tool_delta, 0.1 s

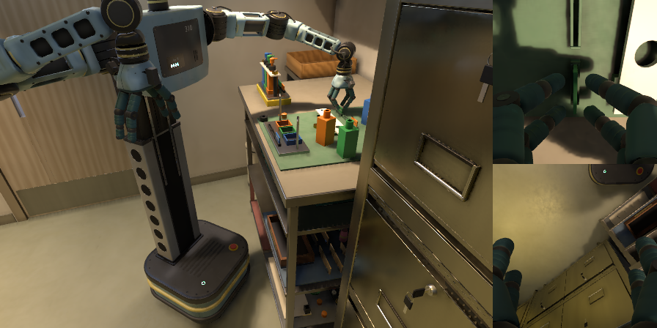R -229 260 619, 0 100 0, 53 0 85, 112, tips 19 -66 131, 19 66 131, -19 66 131, -19 -66 131. L 379 491 1255, 0 100 0, -99 0 -15, 18, tips 18 17 131, 19 -17 131, -19 -17 131, -19 17 131. Base. Camera 1402, -3 52 85, 100 6 0

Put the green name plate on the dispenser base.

R500500500 L501500511500500500501i500500500m500499500r500500500 B500500500
